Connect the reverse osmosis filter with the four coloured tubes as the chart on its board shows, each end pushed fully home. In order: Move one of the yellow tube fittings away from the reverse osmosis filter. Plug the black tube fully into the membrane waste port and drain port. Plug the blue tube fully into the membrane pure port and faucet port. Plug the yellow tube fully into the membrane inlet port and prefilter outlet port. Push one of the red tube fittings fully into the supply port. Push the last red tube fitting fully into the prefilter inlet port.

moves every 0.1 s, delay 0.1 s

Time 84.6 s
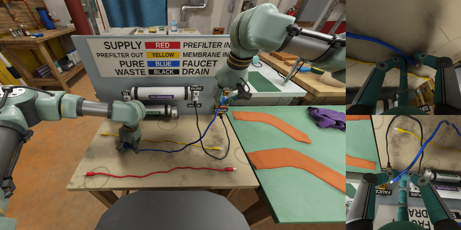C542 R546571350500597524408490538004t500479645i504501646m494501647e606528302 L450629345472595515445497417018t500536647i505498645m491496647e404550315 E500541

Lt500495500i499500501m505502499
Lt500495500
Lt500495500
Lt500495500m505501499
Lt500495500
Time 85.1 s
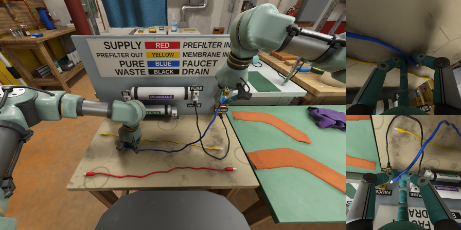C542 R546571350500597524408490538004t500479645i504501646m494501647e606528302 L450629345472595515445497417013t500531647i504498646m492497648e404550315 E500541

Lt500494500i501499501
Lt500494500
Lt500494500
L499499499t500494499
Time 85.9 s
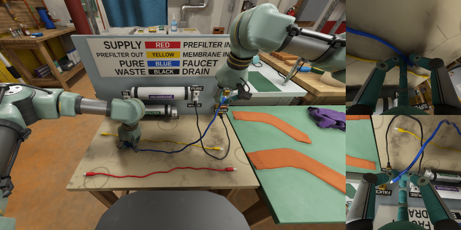C542 R546571350500597524408491538004t500479645i504501646m494501647e606528302 L450625345472595515445497417009t500523646i506498647m494497648e403547314 E500541

L500472498t500485493i480510486m522512484
L500481498
hold
hold
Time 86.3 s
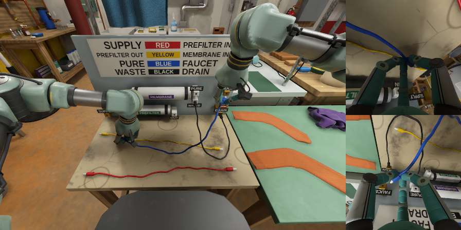C542 R546571350500597524408490538004t500479645i504501646m494501647e606528302 L450617345472595515445497417006t500522646i505499646m495498647e403541313 E500541

hold
hold
R502495498500497500500 L503484500500501500500t500483492i477511483m525514481
R504491498500495501500 L507469501500503500500t500473485i467517469m535519466
R507488498500492501500 L511450502500506499500t500469482i464519463m538521460
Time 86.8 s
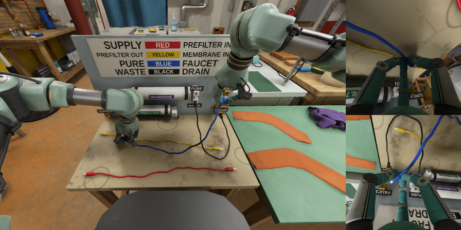C542 R547570350500597524407491536004t500479645i504501646m494501647e607528301 L450616345472595515444497417006t500522645i505499646m495498647e403539313 E500541

R510488498500490502500 L514441502500507499500
R512491498501489502500 L515435502500508499500t500470482i464519463e508464493
R514496499501488502500 L516433503500508499500
R515502499501487501500 L518434503500509498500
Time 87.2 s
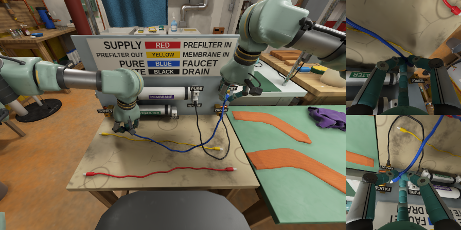C542 R550567350495597524404488526004t500479645i504501646m494501647e611530299 L455596346475595518438498422004t500520645i505499645m495497647e406526310 E500541

R516505500500486501500 L522436503500511498500
R517506500500487501500 L532443503501514498500
R517507500500487502500 L542452503501517497500m538522459
R516507500500488502500 L553465503501520497500e534492511
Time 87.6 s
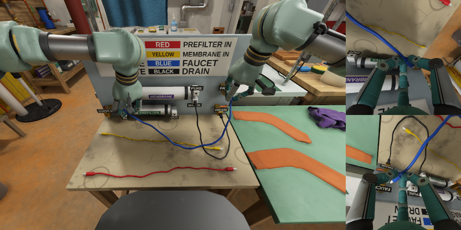C542 R555568350490597523401487511004t500479645i504501646m494501647e615535297 L463576347479596521428500431004t500520645i505499645m495497647e412515308 E500541

R515508500500488502500 L560478503501522496500
R514508501501489501500 L564490503501523496500
R513508503501489501500 L565499503501523496500
R512509506501490501500 L565503502501523496500
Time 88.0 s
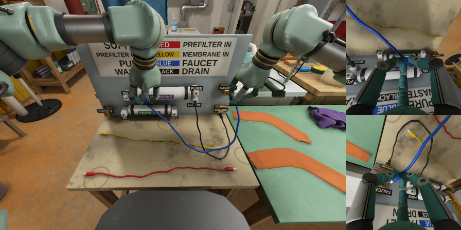C542 R560572350485596522401485497004t500479645i504501646m494501647e619541295 L484569349489596526413503451004t500520645i505499645m495497647e424515313 E500541

R510510509500490501500 L565506502501523496500
R507510512500492501500 L565507502501523496500e544529519
R504511515500494500500 L563508504501523496500e544531517
R501510516500496500500 L559509506501522496500
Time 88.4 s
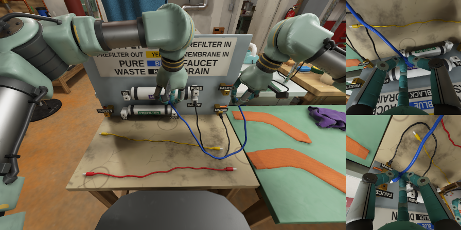C542 R563575354481596520402483486004t500479645i504501646m494501647e619545295 L506571349500596528403507476004t500520645i505499645m495497647e439523319 E500541

R500509516 L553510508501521496500t500469480i463520459m539522456
R499507515 L545511512501518496500
R498506513501499500500 L536512516501516496500t500466476i460522452m542524448
R499505512501499500500 L523514522501512497500t500470481i463520460m538522457
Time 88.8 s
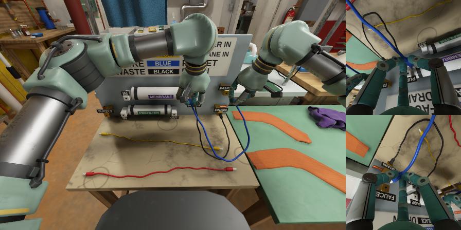C542 R564579359480596519403483483004t500479645i504501646m494501647e617548298 L524575353511596527401511500004t500520645i505499645m495497647e452532322 E500541

R498505510 L511515525500509498500t500471483i464519463m537522460
R498504509500499500500 L502514524500506499500
R498503508 L498511521501504499500
R499502506 L498508516501503499500
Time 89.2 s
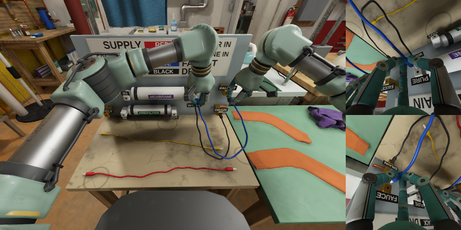C542 R564581363480596519403483482004t500479645i504501646m494501647e615549299 L529580361515596525401513510004t500520645i505498645m495497647e455540323 E500541

R499501504 L498505511501502499500t500471482
L499502506
hold
hold
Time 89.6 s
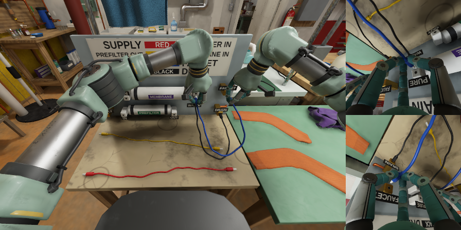C542 R564582365480596519403483482004t500479645i504501646m494501647e614550300 L529582365517595525402514513004t500520645i505498645m495497647e456542323 E500541

hold
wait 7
R497498498
hold
hold
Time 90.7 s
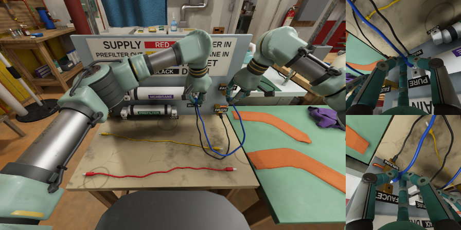C542 R563582365480596519403483482004t500479645i504501646m494501647e614550300 L529582365517595525402514512004t500520645i505498645m495497647e456542323 E500541

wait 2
R497496501 L501496501
R495494503501500500500 L503494503499500500500
R494494505 L504493504
R496495505 L503495504
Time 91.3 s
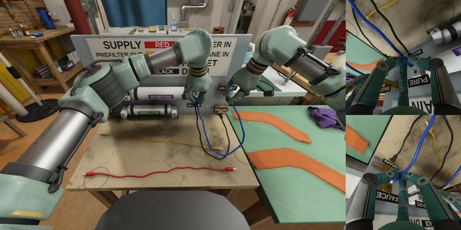C542 R562581366480596519403483482004t500479645i504501646m494501647e613549301 L530581366517595525402514512004t500520645i505498645m495497647e458541323 E500541

R498496505501500500500 L501497504
R498497505 L499498505
R498498505 L499498505
R498498505 L499498505
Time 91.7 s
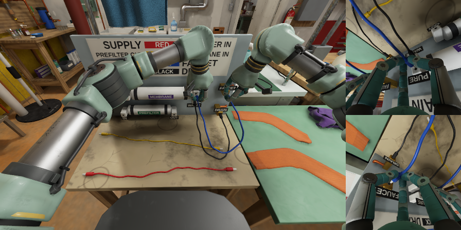C542 R562581368480596520403483481004t500479645i504501646m494501647e612549302 L531581368516596524402514512004t500520645i505498645m495497647e460541322 E500541

R499498506 L499498506
R499498507 L499498506
R499498507 L498499507
R498499507t500530481i462480458m540479456 L498499507
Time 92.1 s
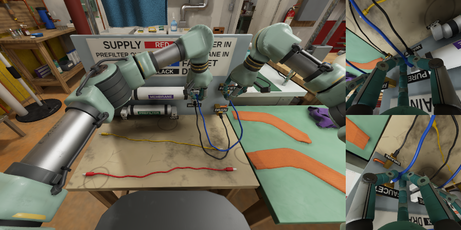C542 R562581370480596520403483481004t500479644i504501646m494501647e610549304 L531580370517596524402514512004t500520645i505498645m495497647e461541322 E500541

R498499508t500534477i459478450m543477448 L497499508t500469480i463520459m539523455
R498500509t500537474i457477443m544476441 L497500509t500466477i460522452m542524448
Rt500538472i457476440m545476437 Lt500463473i458523445m543525441
Ri457476439 Lt500462470i457524441m544526437
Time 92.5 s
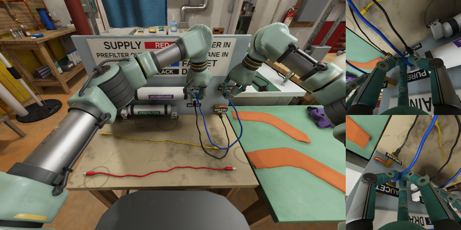C542 R562581373480596520403483482003t500480644i504501646m495502647e608549306 L531581373517596524402514512004t500520645i505499645m496497647e463542323 E500541

hold
Lt500462471
hold
Li457524441
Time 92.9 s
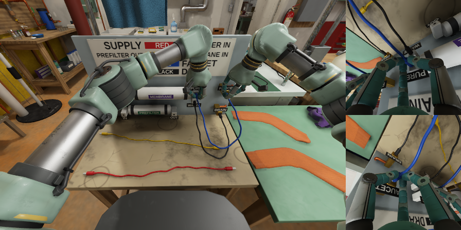C541 R562581373480596520403483482003t500480644i504501646m495502647e608549306 L531581373517596524402514512003t500519644i505498645m496497647e463542323 E500541

hold
hold
hold
hold
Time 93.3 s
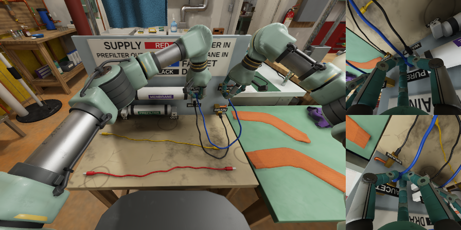C541 R562581373480596520403483482003t500480644i504501646m495502647e608549307 L531581373517596524402514512003t500519644i505498645m496497647e463542324 E500541

hold
hold
R497500506 L497500506
R497500508 L496500508
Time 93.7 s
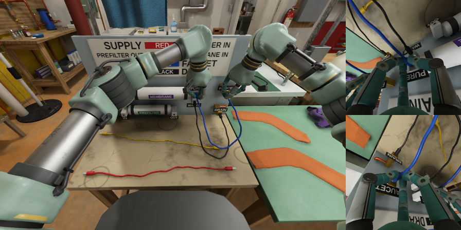C541 R562581373480596520403483482003t500480644i504501646m495502647e608549307 L531581373517596524402514512003t500519644i505498645m496497647e463542324 E500541

R497501510 L496500510
R497501512 L495501512
R497501513 L495501513
R497501514 L495502514
